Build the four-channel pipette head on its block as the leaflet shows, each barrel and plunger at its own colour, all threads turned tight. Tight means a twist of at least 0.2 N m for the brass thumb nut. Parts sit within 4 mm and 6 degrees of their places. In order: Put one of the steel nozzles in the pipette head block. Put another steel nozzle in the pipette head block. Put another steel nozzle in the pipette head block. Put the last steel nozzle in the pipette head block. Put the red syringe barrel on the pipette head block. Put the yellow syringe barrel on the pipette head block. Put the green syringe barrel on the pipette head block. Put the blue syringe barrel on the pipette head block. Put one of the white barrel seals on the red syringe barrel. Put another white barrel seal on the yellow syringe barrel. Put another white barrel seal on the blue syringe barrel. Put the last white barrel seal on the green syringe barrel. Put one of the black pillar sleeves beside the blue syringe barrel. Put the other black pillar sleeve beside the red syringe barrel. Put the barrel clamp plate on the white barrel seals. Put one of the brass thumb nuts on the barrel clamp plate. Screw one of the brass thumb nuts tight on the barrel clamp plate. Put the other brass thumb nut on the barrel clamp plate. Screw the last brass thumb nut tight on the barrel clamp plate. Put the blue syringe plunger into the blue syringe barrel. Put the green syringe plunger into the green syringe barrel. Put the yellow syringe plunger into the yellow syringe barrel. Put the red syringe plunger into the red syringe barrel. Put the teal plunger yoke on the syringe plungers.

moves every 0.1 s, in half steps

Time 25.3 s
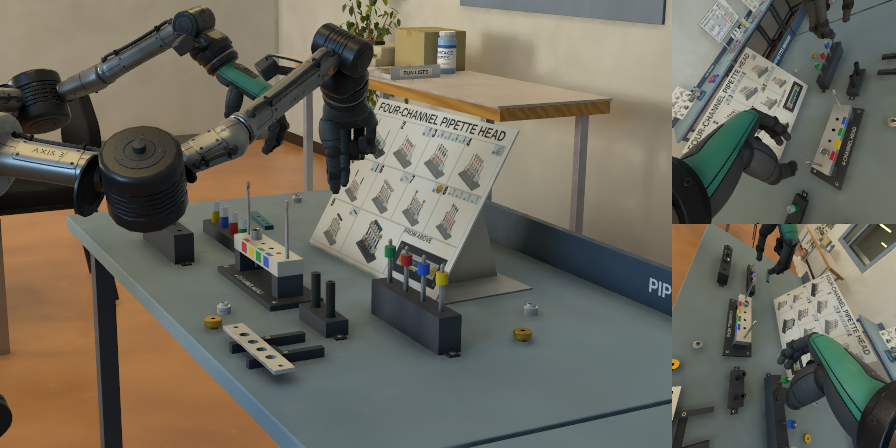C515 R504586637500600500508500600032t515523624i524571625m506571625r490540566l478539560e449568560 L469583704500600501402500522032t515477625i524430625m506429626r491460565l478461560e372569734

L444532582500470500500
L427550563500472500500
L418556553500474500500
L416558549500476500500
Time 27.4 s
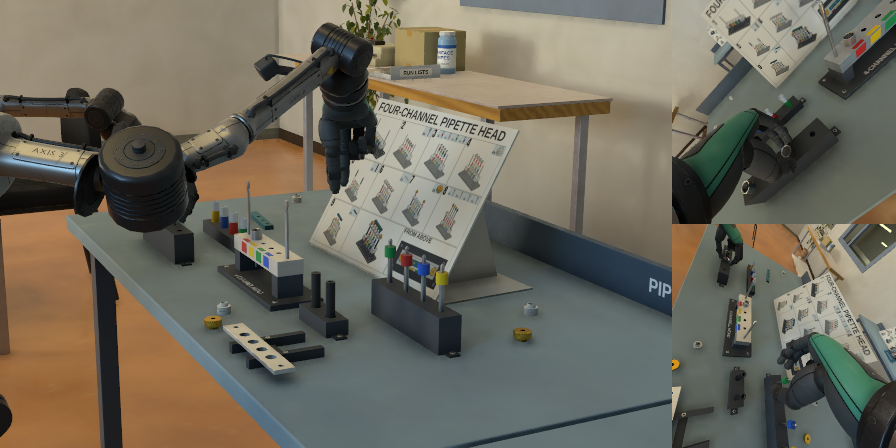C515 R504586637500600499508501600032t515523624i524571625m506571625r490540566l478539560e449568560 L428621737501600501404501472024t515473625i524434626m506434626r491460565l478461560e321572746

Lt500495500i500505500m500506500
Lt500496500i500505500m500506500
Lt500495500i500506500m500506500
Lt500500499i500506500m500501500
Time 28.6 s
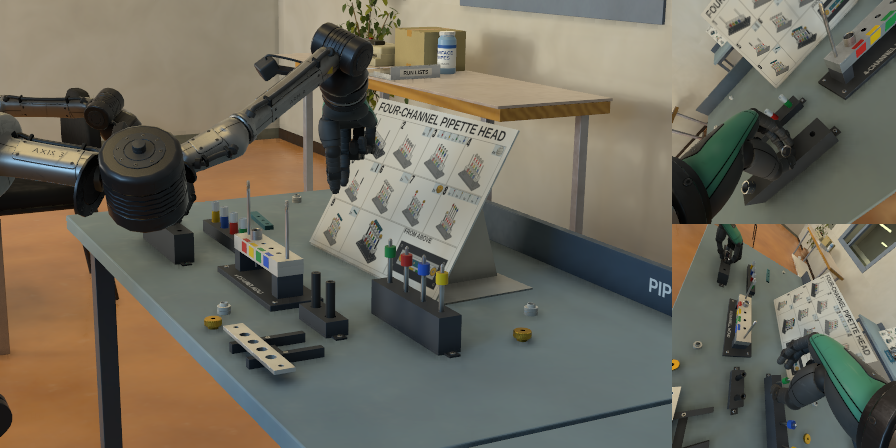C515 R504586637500600500508501600032t515523624i524571625m506571625r490540566l478539560e449568560 L428621737501600501404501472013t515469625i524441626m506440626r490459562l479460556e321572746

L498478499
L498456499
L500440500e505480504
L501434498
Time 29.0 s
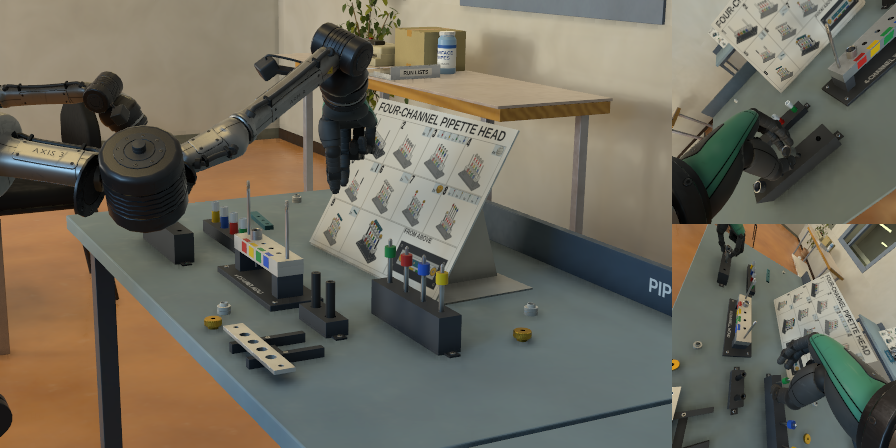C515 R504586637500600499508501600032t515523624i524571625m506571625r490540566l478539560e449568560 L428612737501600501404501472013t515469625i524441626m506440626r490459562l479461556e321570746

L502430496
L509428491499502502500
L523432475499504502500
L539442459500508500500
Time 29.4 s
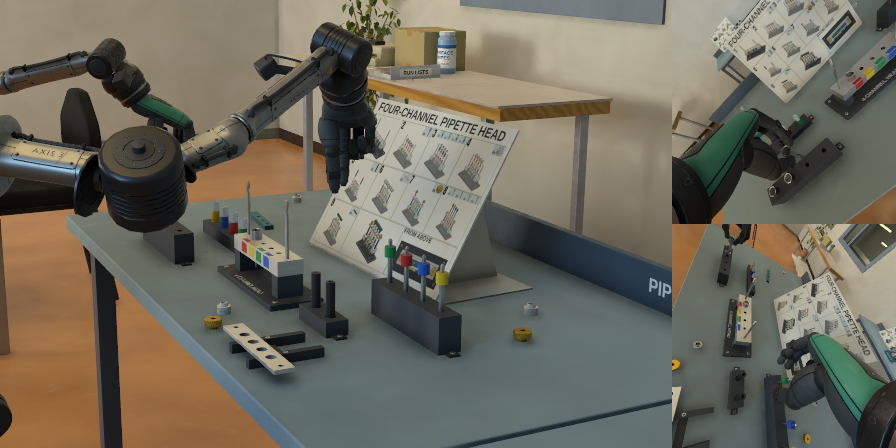C515 R504586637500600499508501600032t515523624i524571625m506571625r490540566l478539560e449568560 L431598733500600501403501474013t515469625i524441626m506440626r490459562l479461556e326569747

L556460440500510500500
L569476428500512500500
L572486421500512500500
L573490419500512500500
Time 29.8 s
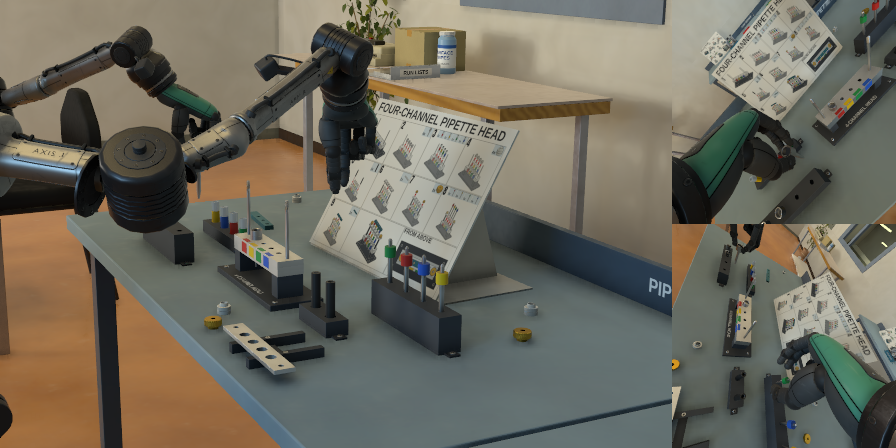C515 R504586637500600499508501600032t515523624i524571625m506571625r490540566l478539560e449568560 L444593720500600500402500481013t515469625i524441626m506440626r490459562l479461556e345574745

L573490419501512498500e594504469
L575490420501512498500e592498463
L575488420501512498500e587496459
L573494419500512500500e584496453
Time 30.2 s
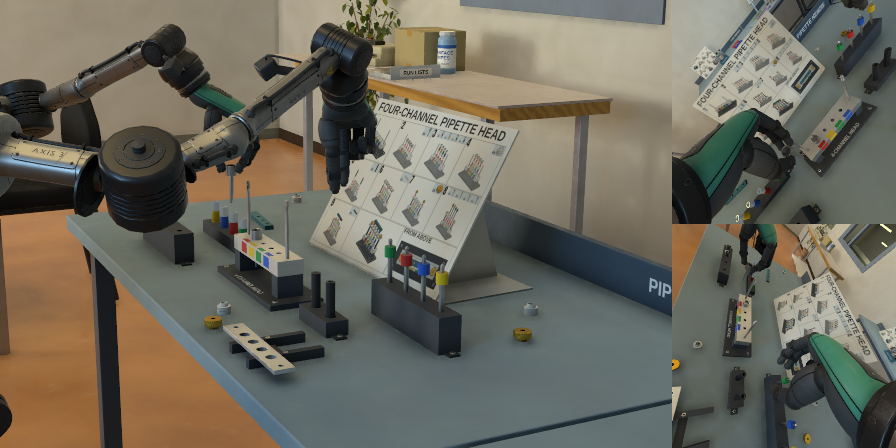C515 R504586637500600499508501600032t515523624i524571625m506571625r490540566l478539560e449568560 L462591702500600500400500491013t515469625i524441626m506440626r490459562l479461556e365574737

L568504425499512497500
L561518436499510497500
L540540457499508497500
L522552477
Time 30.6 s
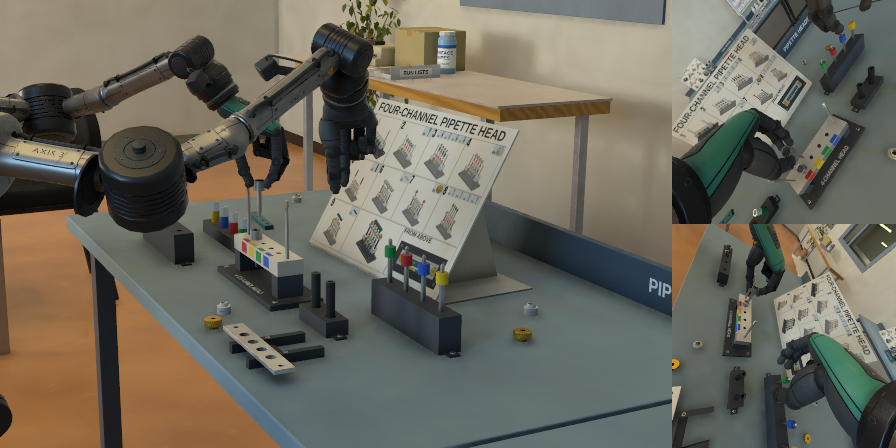C515 R504586637500600500508501600032t515523624i524571625m506571625r490540566l478539560e449567560 L473596690501600500400501498013t515469625i524441626m506440626r490459562l479461556e377575728

L508550493
L503534499
L500518500500500500500
hold
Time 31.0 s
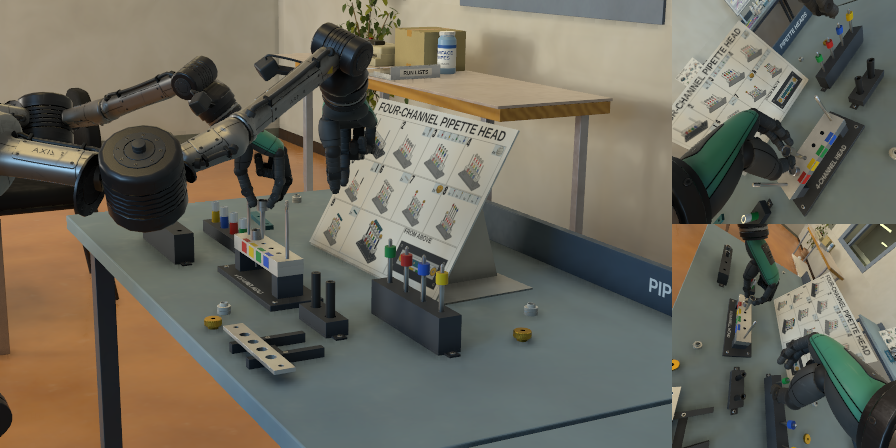C515 R504586637500600499508501600032t515523624i524571625m506571625r490540566l478539560e449567560 L474603689501600500400501498013t515469625i524441626m506440626r490459562l479461556e377578728

hold
hold
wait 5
L498502499501500498500
L498504499503500497500
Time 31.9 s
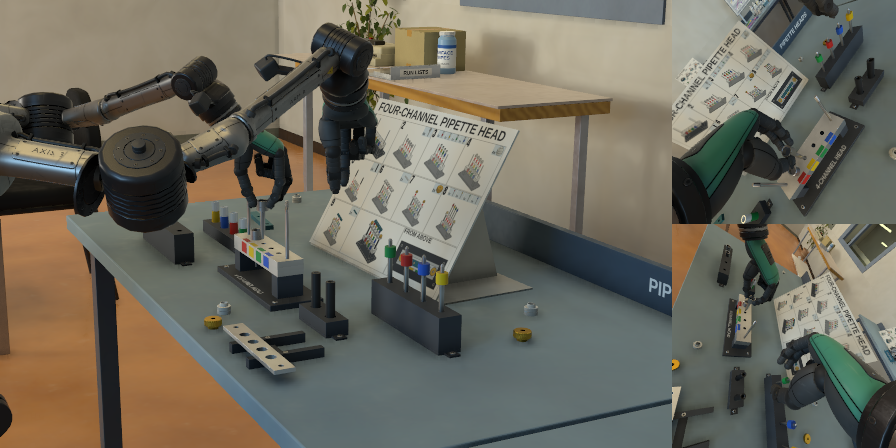C515 R504586637500600500508501600032t515523624i524571625m506571625r490540566l478539560e449567560 L473603689501600500400501498013t515469625i524441626m506440626r490459562l479461556e377579728

L500508500
L500510500503500499500
L500512500
L498512499
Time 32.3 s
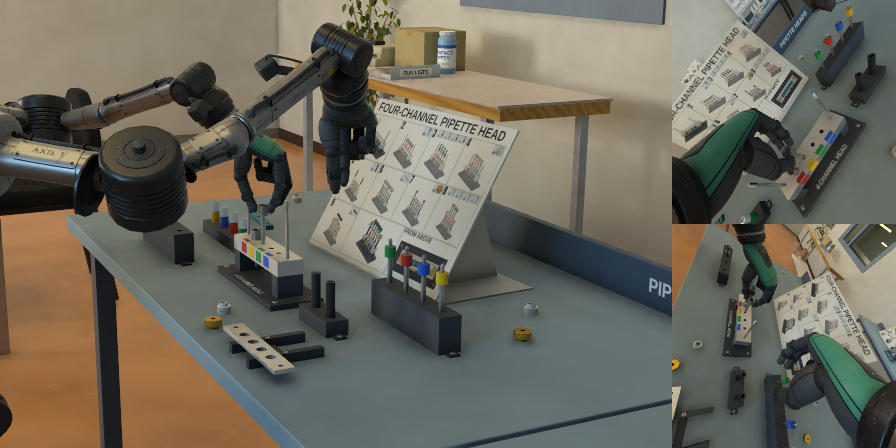C515 R504586637500600500508501600032t515523624i524571625m506571625r490540566l478539560e449567560 L474605689502600502400502498013t515469625i524441626m506440626r490459562l479461556e376579728

hold
hold
hold
L500518500
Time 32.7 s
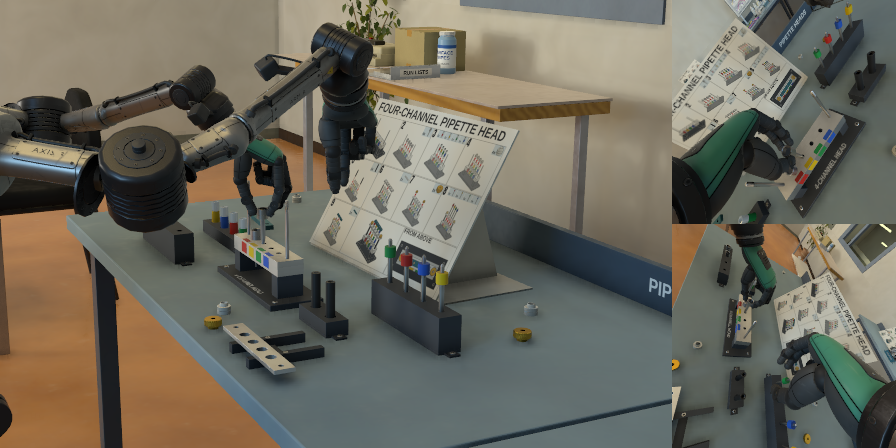C515 R504586637500600500508501600032t515523624i524571625m506571625r490540566l478539560e449567560 L473606689502600502400502498013t515469625i524441626m506440626r490459562l479461556e376580728

L500538500
L500546500
L500538500t501494499r500500499l500499499
L500528500
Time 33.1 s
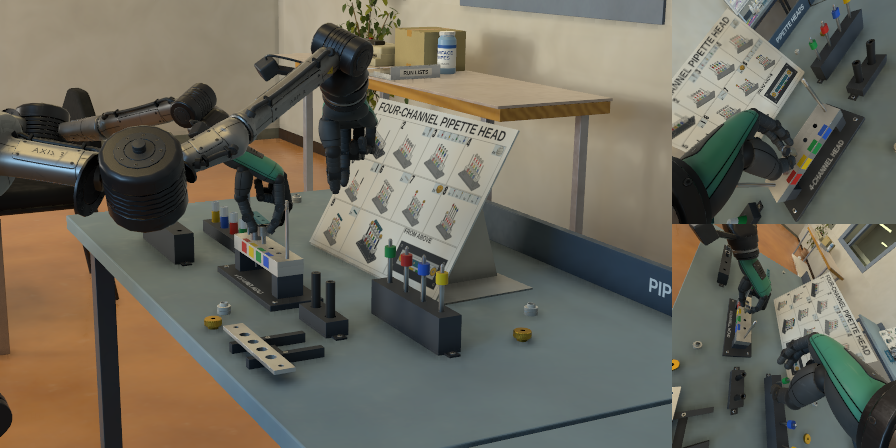C515 R504586637500600499508501600032t515523624i524571625m506571625r490540566l478539560e449567560 L474614689502600502400502498013t515469625i524441626m506440626r490459561l479460556e375583727

L500520500e497502503
L500510500
hold
hold
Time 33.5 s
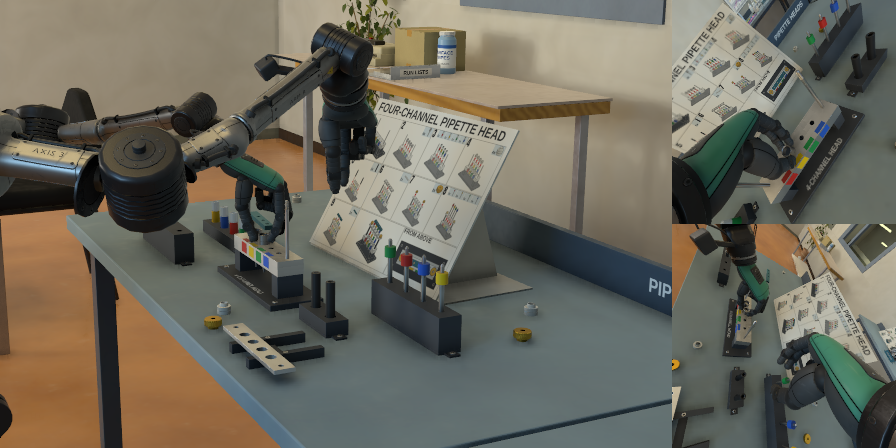C515 R504586637500600500508501600032t515523624i524571625m506571625r490540566l478539560e449568560 L474617689502600502400502498013t516469625i524441626m506440626r490459561l478460555e374584727

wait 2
Lt500495499m500502499
Lt500498500i500501500m500501500
Lt500501500i500499500m500499500
Lt500501500i500498500m500499500
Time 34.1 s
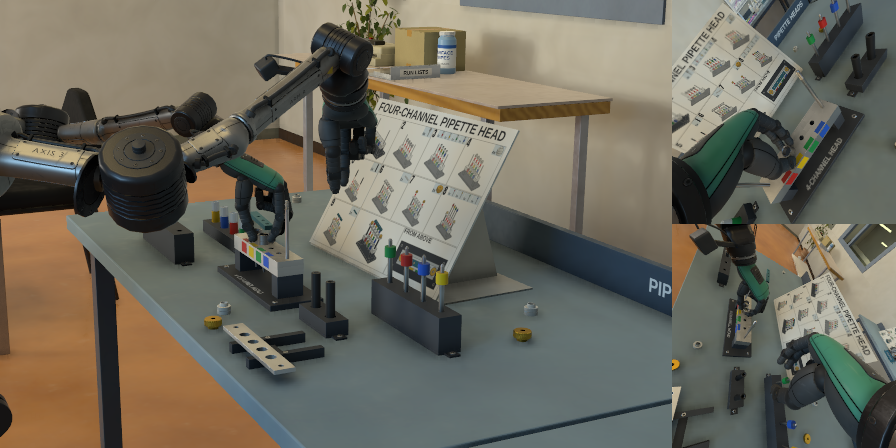C515 R504586637500600500508501600032t515523624i524571625m506571625r490540566l478539560e449568560 L474617689502600502400502498015t516470625i524440626m506439626r490459561l478460555e374584727

Lt500502500i500498500m500498500
Lt500502500i500497500m500497500
Lt500505500i500494500m500494500r500500501l500500501
Lt500507499i500491499m500492499r500500502l500501502
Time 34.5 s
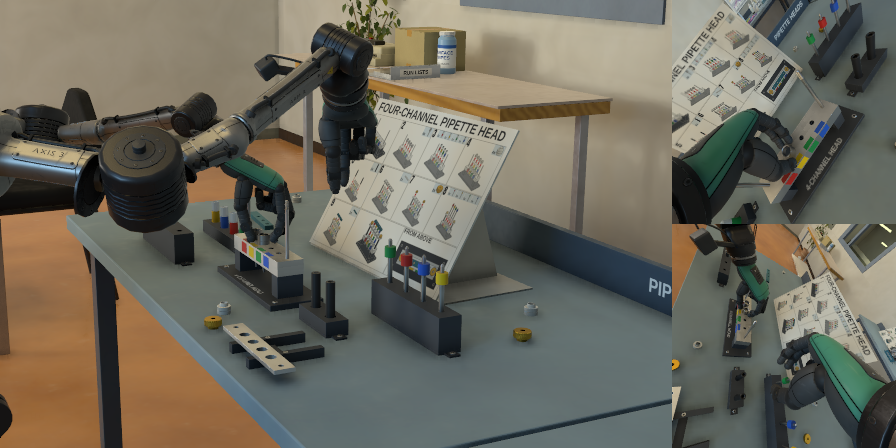C515 R504586637500600500508501600032t515523624i524571625m506571625r490540566l478539560e449568560 L474617689502600502400502498024t516474625i524435626m506434626r490459561l478460555e374584727

Lt500505499r500501503l501501503
Li500497500r500501503
Lr500500502l500500502
Lr500500502l500500502
L500494500
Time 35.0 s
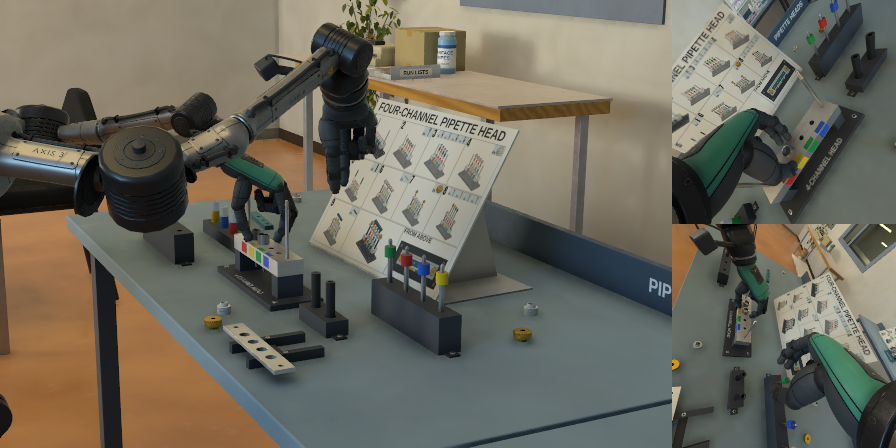C515 R504586637500600500508501600032t515523624i524571625m506571625r490540566l478539560e449568560 L474617689502600502400502498032t515477624i524430625m506430625r490460565l479461559e374584727

L498476499
L498454499t500499500
L498438499
L498428499
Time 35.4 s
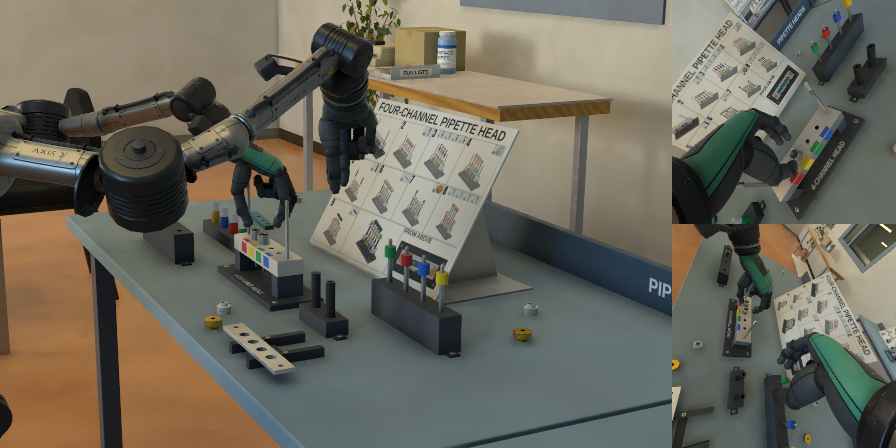C515 R504586637500600499508501600032t515523624i524571625m506571625r490540566l478539560e449568560 L473609689502600502400502498032t515477624i524430625m506430625r490460566l479461560e376581728

L489424504500498500500
L474426508
L445442519500494500500
L420462529500490500500e447488544
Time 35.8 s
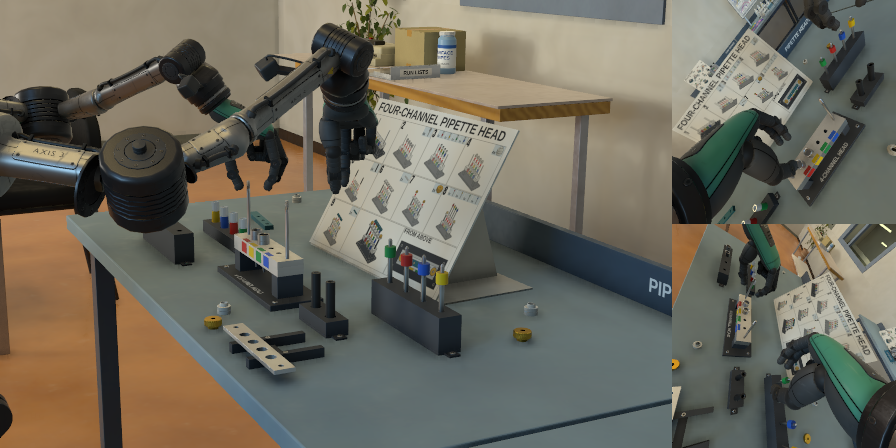C515 R504586637499600500508500600032t515523624i524571625m506571625r490540566l478539560e449568560 L468595691503600502400503496032t515476624i524430625m506430625r490460566l479461560e374576731

L406486547499486502500e425496553
L403506561499484502500e410500551
L414522577499482502500
L428528588499482502500
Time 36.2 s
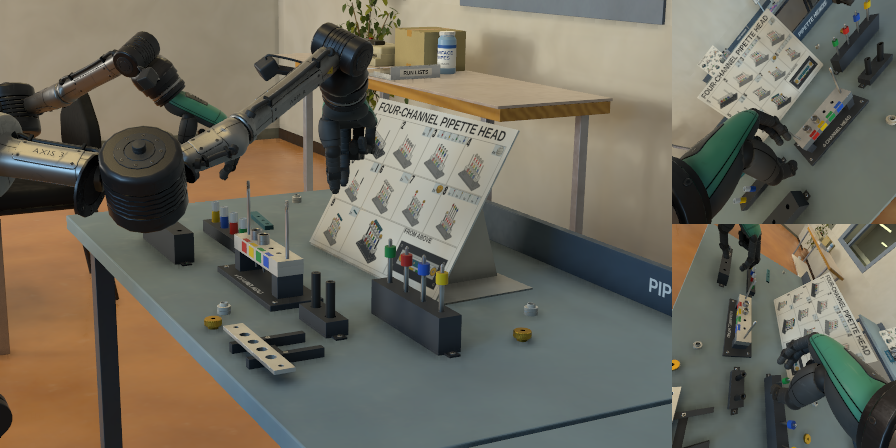C515 R504586637499600500508500600032t515523624i524571625m506571625r490540566l478539560e449568560 L451594701503600502401503486032t515476624i524430625m506430625r490460566l479461560e356576741

L438534595498482504500
L444534597498482504500
L445534600499480502500
L447536601499480502500
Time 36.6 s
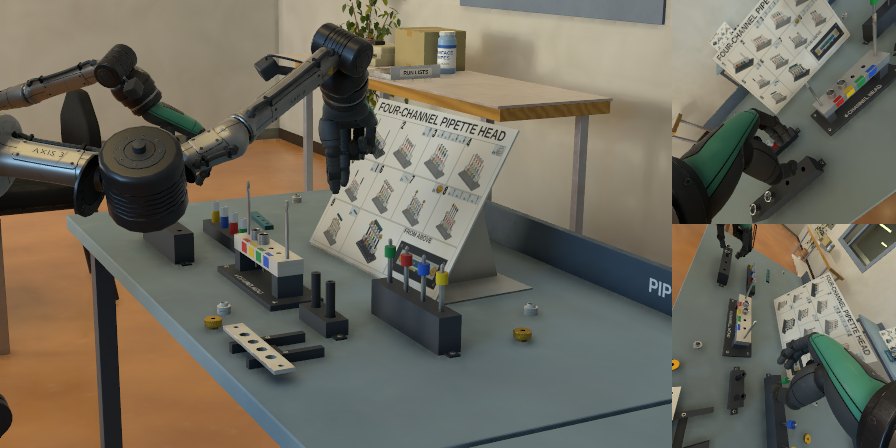C515 R504586637500600500508500600032t515523624i524571625m506571625r490540566l478539560e449568560 L438600720501600502404502473032t515476624i524430625m506430625r490460566l479461560e335574746

L448536599497482501500
L449534595498482499500
L454534585500484500500
L464534567502486501500
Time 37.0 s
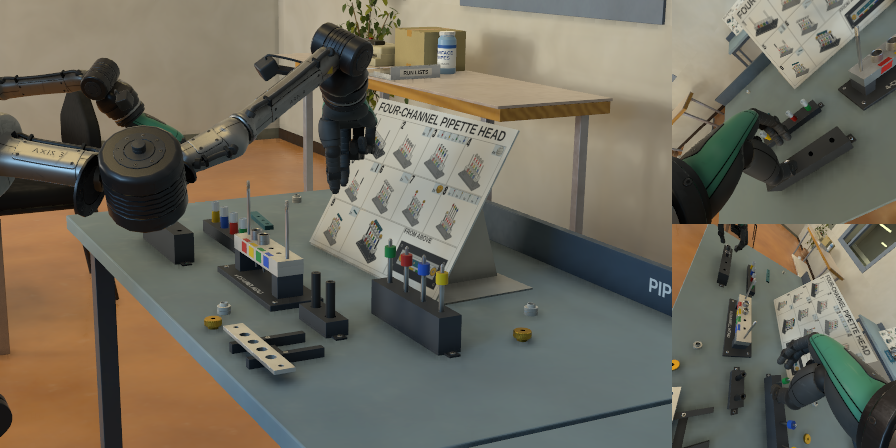C515 R504586637500600500508500600032t515523624i524571625m506571625r490540566l478539560e449568560 L425609742501600501409501459032t515476624i524430625m506430625r490460566l479461560e319568746

L478542538499492502500
L491550515
L498546504
L501534498
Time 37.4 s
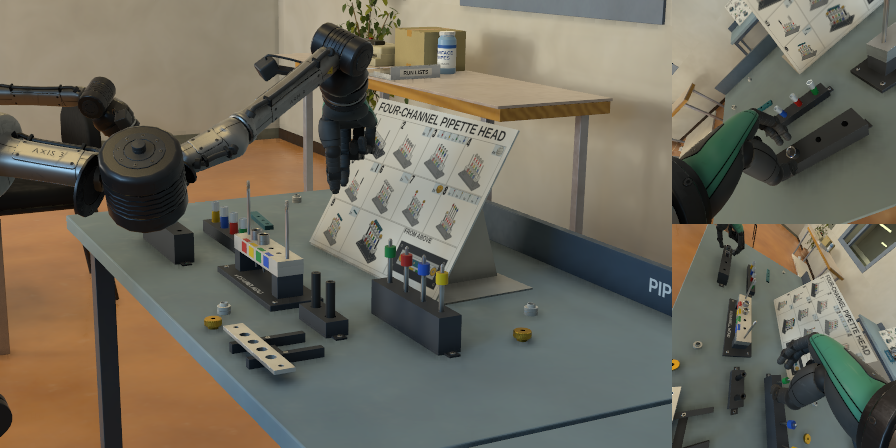C515 R504586637500600500508501600032t515523624i524571625m506571625r490540566l478539560e449568560 L422618748500600500410500456032t515476624i524430625m506430625r490460566l479461560e315567746

L501518498
hold
L500500500
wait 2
Lt500496500i499505500m500505500
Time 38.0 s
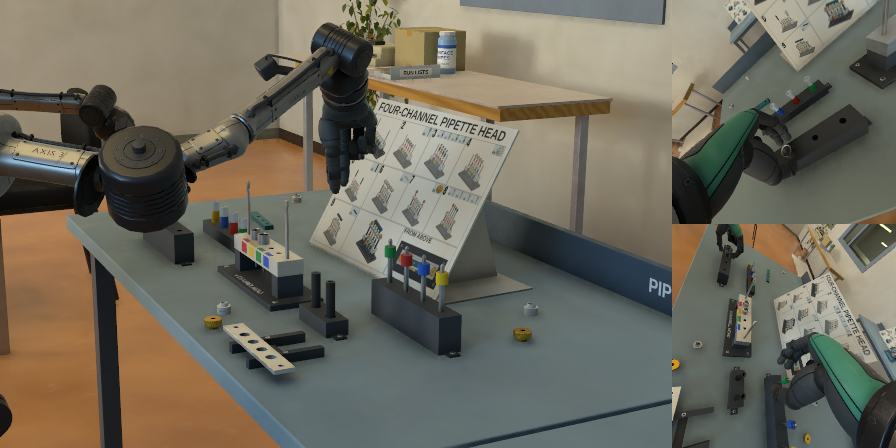C515 R504586637500600500508501600032t515523624i524571625m506571625r490540566l478539560e449568560 L423620748500600501410500456032t515476624i524430625m506430625r490460566l479461560e316568746

hold
Lt499496500i500505500m500505500
Lt499497500i500505500m500505500
Lt500497500i500505500m500505500
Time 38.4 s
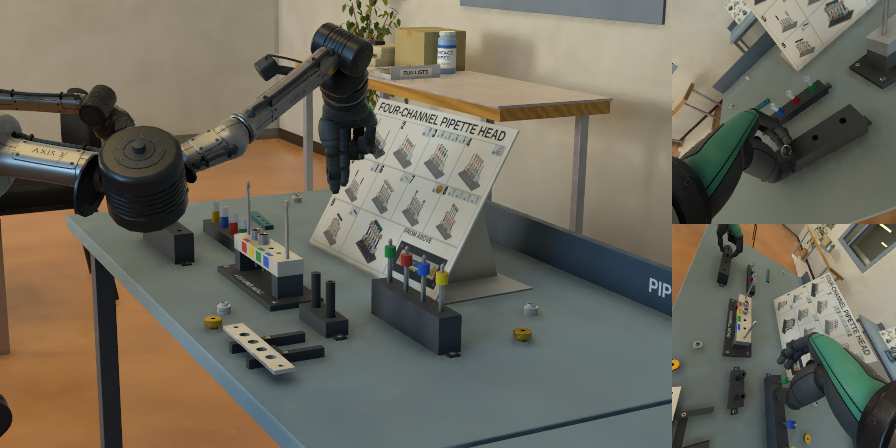C515 R504586637500600500508501600032t515523624i524571625m506571625r490540566l478539560e449568560 L423620748500600501410500456021t515472624i524436626m506436625r490460566l479461560e316568746

Lt500497500i500505500m500505500
Lt500496500i500506500m500505500
Lt500496500i500506500m501500500
Lt500498499i500502499m500501499
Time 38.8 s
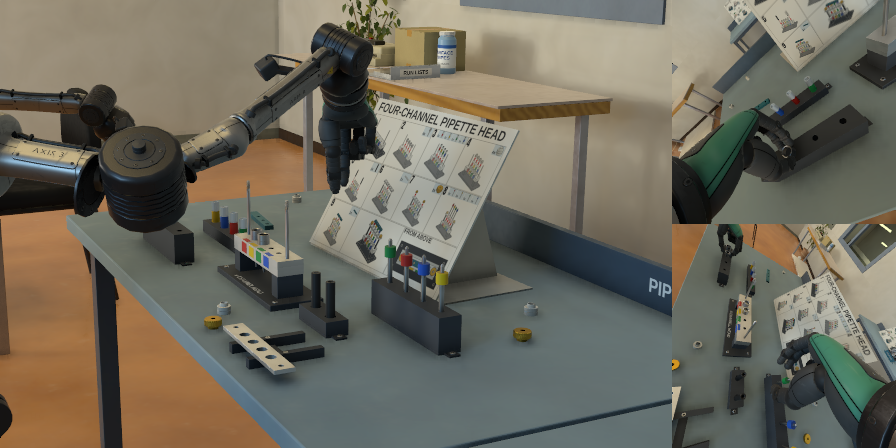C515 R504586637500600499508501600032t515523624i524571625m506571625r490540566l478539560e449568560 L423620748500600501410501456014t515470625i524441626m506440626r490460566l479461560e316568746

L498500499t500496499m500502499r500500498l500500498
Lm500503499r500500497
Lt501497499l500500497
Li499502499r500500497
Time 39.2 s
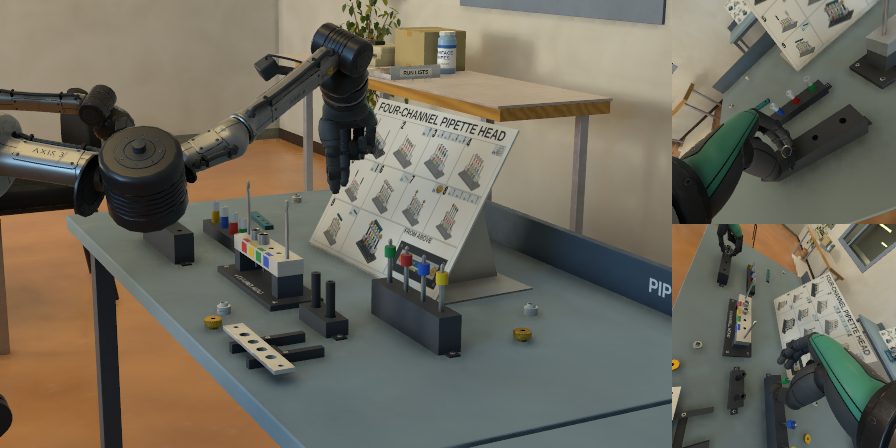C515 R504586637500600499508501600032t515523624i524571625m506571625r490540566l478539560e449568560 L423620748500600501410500456014t515469624i524441625m506440625r490460563l479461557e316568746

hold
Lr499499498l500499498
L498488499
L498468499
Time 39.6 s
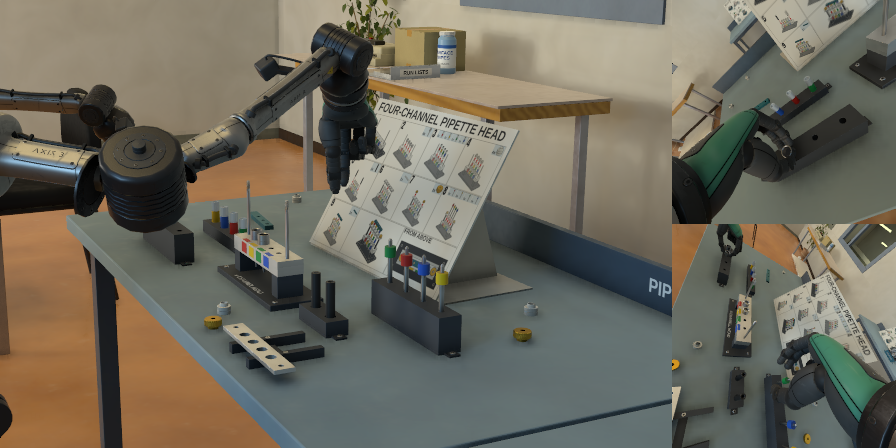C515 R504586637500600499508501600032t515523624i524571625m506571625r490540566l478539560e449568560 L423620748500600501410500456014t515469624i524441625m507440625r490459561l478460555e316568746

L500448500
L500436500
L503434493
L508432482500502500500e514492504
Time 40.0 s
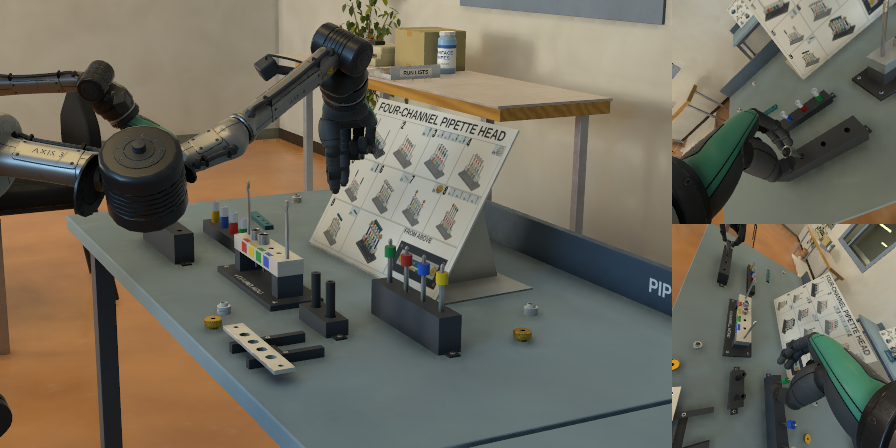C515 R504586637500600500508501600032t515523624i524571625m506571625r490540566l478539560e449568560 L423608747500600501410501456014t515470624i524441625m507440625r490459561l478460555e316566746

L521444459500508500500e531502505
L537464434500512500500
L547482412500516500500
L551488405500516500500
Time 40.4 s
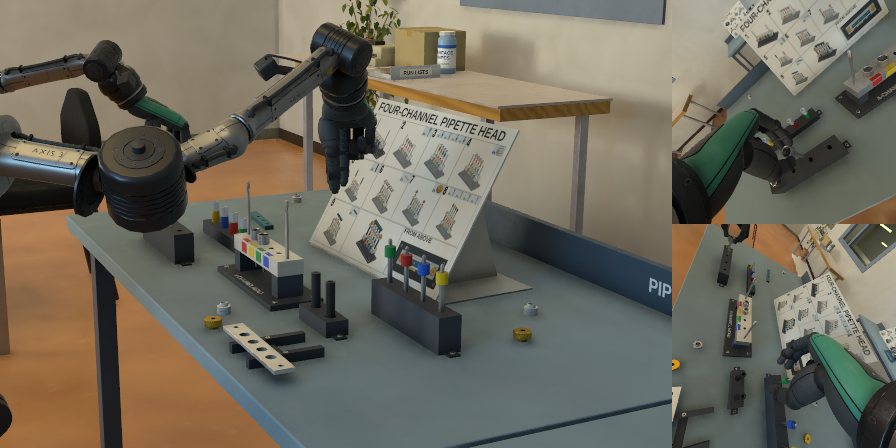C515 R504586637500600499508501600032t515523624i524571625m506571625r490540566l478539560e449568560 L430600735501600501407501463014t515470624i524441625m507440625r490459561l478460555e326569747

L551490405500516500500
L551490405500516500500
L551490405500518500500
L551490405500518500500e588514477
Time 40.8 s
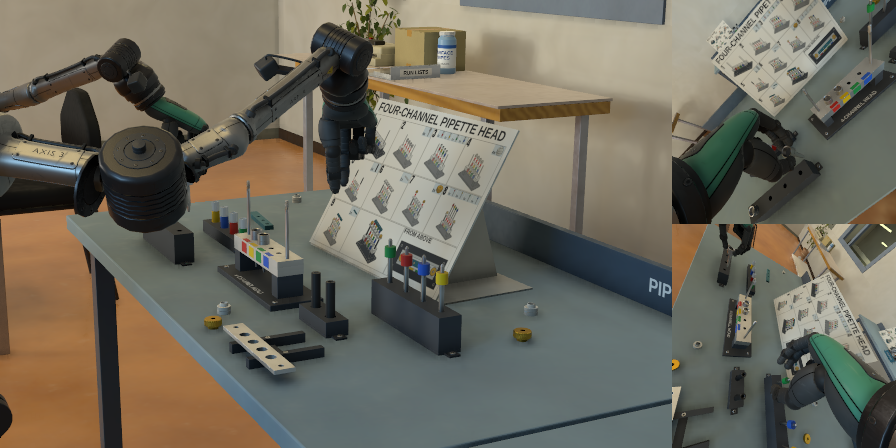C515 R504586637500600499508501600032t515523624i524571625m506571625r490540566l478539560e449568560 L441598715500600500403500475014t515470624i524441625m507440625r490459561l478460555e344576745

L551490405500516500500e588508472
L553490405500516500500e586506467
L561490411498516499500e587504461
L572492421499516497500
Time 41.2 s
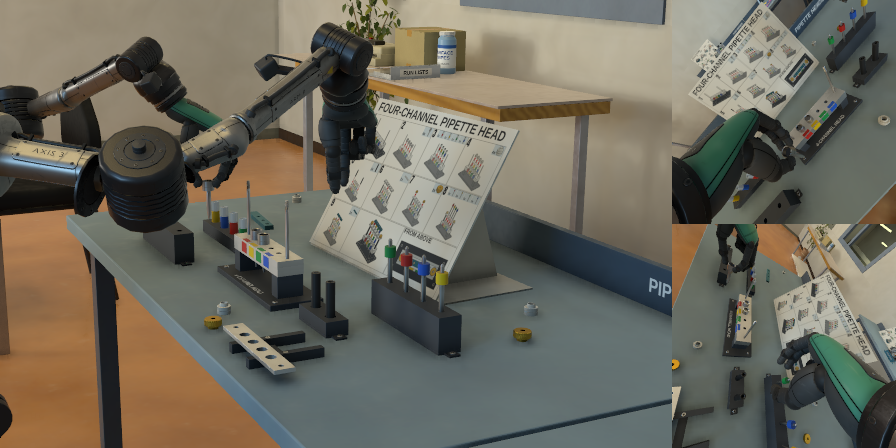C515 R504586637500600499508501600032t515523624i524571625m506571625r490540566l478539560e449568560 L453596696500600500401500486014t515470624i524441625m507440625r490459561l478460555e363577738

L581496434501514498500
L591496447501512498500
L587504461498510499500
L570522473498508499500
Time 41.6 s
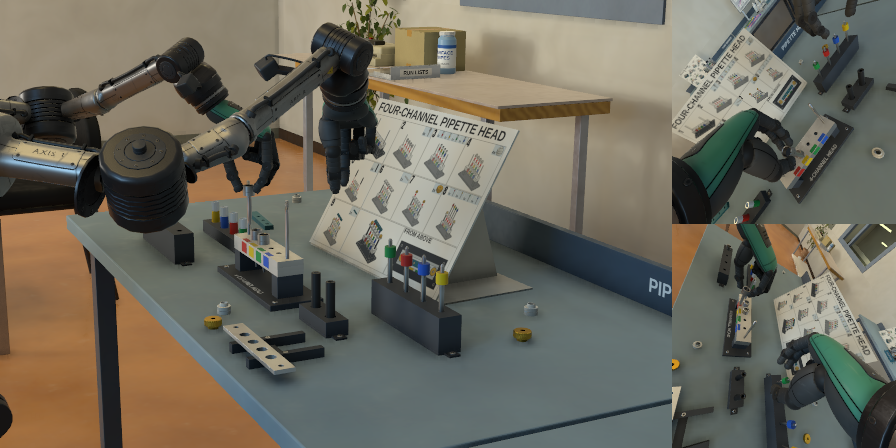C515 R504586637500600499508501600032t515523624i524571625m506571625r490540566l478539560e449568560 L469596685500600500400500495014t515470624i524441625m507440625r490459561l478460555e379576727

L546532486499506497500
L521532497
L504524502
hold
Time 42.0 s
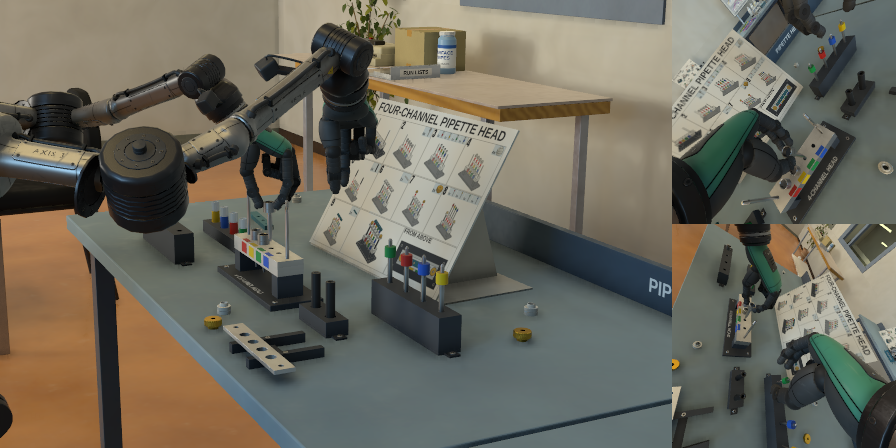C515 R504586637500600499508501600032t515523624i524571625m506571625r490540566l478539560e449568560 L477602682500600500400500498014t515470624i524441625m507440625r490459561l478460555e382578723

hold
Lt500496499i500501500
hold
hold
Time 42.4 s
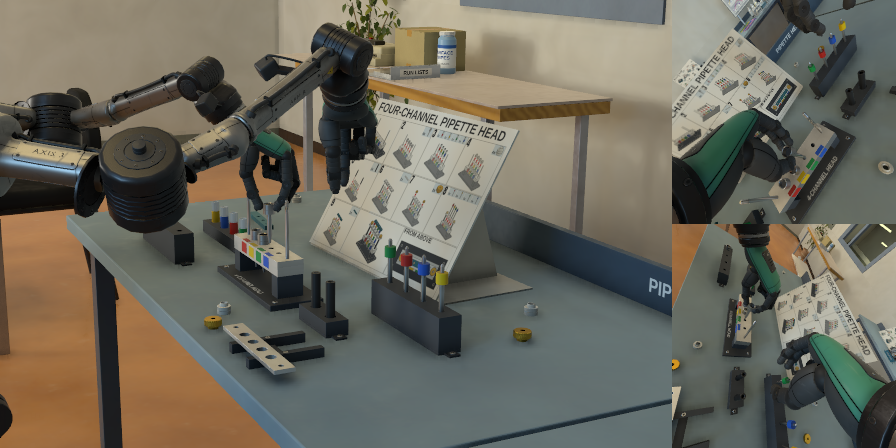C515 R504586637500600500508501600032t515523624i524571625m506571625r490540566l478539560e449568560 L477602682500600499400500498014t515470624i524440625m507440625r490459561l478460555e382578723

hold
hold
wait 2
L502504501503500499500
L504510502504500500500
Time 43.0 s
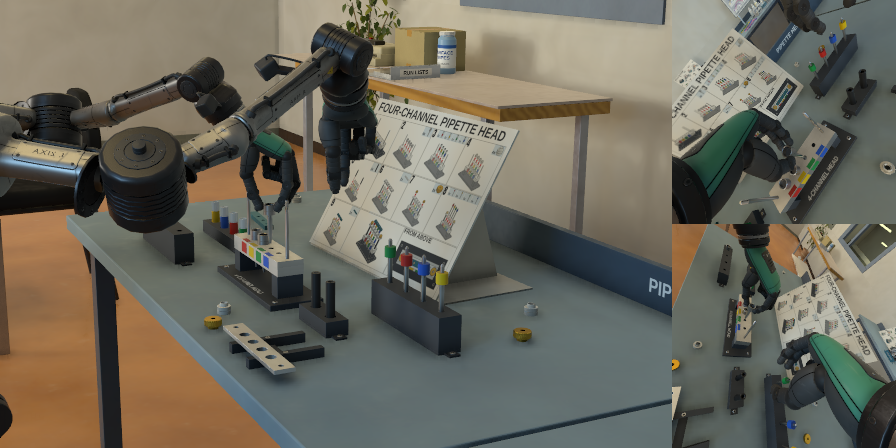C515 R504586637500600500508501600032t515523624i524571625m506571625r490540566l478539560e449568560 L477603682501600501400501498014t515470624i524440625m507440625r490459561l478460555e382578723

L502512501
L500510500
L500510500
L500510500
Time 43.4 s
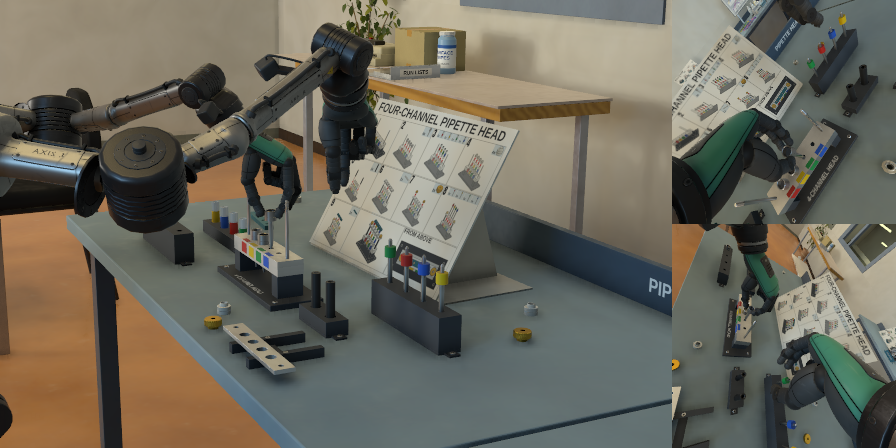C515 R504586637500600500508501600032t515523624i524571625m506571625r490540566l478539560e449568560 L477605682500600501400500498014t515470624i524440625m507440625r490459561l478460555e382579723

hold
hold
hold
L498518499
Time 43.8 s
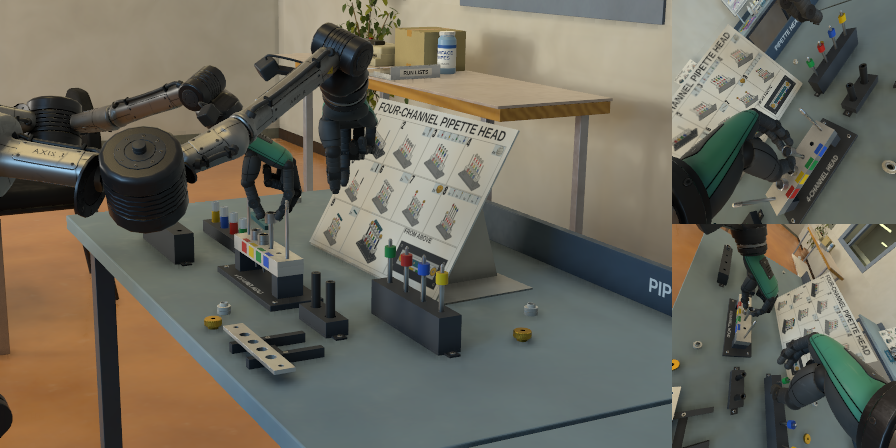C515 R504586637500600500508501600032t515523624i524571625m506571625r490540566l478539560e449568560 L477606682501600501400501498014t515470624i524440625m507440625r490459561l478460555e382579723

L498538499
L499546502
L499538502e492510503
L500528500
